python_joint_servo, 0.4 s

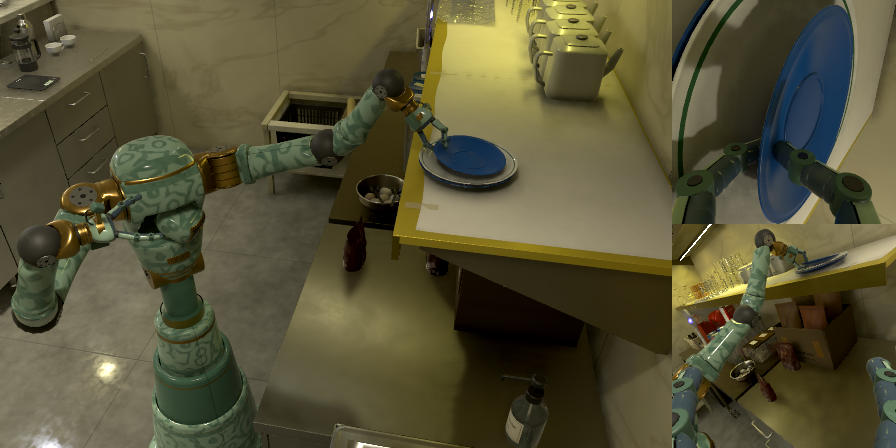R joints 71 37 -13 96 -54 80 -97, 362 -110 618, -2 100 -7, 96 -1 -28, 83, tips 0 -50 96, 0 49 97. L joints 108 53 -40 56 39 -96 -170, 462 491 621, 68 38 -63, 55 31 78, 0, tips 0 -1 94, 0 -11 96. Torso joints 499. Camera 1232 -288 1201, -68 44 -59, 55 83 0
right.servo_j([1.245, 0.649, -0.223, 1.678, -0.942, 1.399, -1.690])
right.gripper.move(0.083)
right.move_thumb(0.000, -0.050, 0.096)
right.move_index(0.000, 0.049, 0.097)
left.servo_j([1.883, 0.920, -0.699, 0.985, 0.677, -1.670, -2.966])
left.gripper.move(0.000)
left.move_thumb(0.000, -0.001, 0.094)
left.move_index(0.000, -0.011, 0.096)
torso.move(0.499)

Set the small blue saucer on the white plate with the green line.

left.gripper.move(0.023)
left.move_thumb(0.000, 0.014, 0.095)
left.move_index(0.000, -0.021, 0.096)
